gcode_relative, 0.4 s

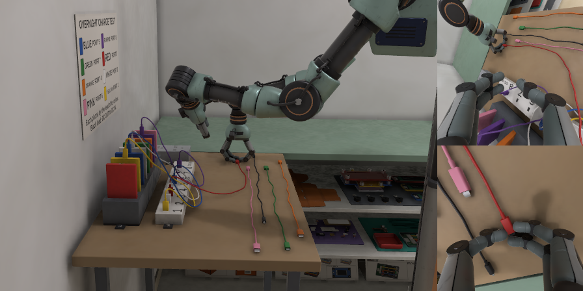R 569 -172 859, 0 0 -100, 99 12 0, 3, tips 0 -12 129, 12 12 130, -12 3 127. L 575 112 1046, 5 -72 -69, -58 54 -60, 19, tips 0 19 146, 12 -18 146, -12 -18 146. Base. Camera -5 1410 1398, 37 -89 -27, -92 -38 1

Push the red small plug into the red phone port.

T1 G91 G1 X-0.2 Y0.2 Z1.0 A0.0 B0.0 C0.0 S0.0
T1 M100 (thumb) 0.0 1.3 -0.9
T1 M100 (index) 0.0 -2.8 -0.9
T1 M100 (middle) 0.0 0.8 1.1
T2 G91 G1 X0.8 Y-1.1 Z0.0 A0.0 B0.0 C0.0 S20.2
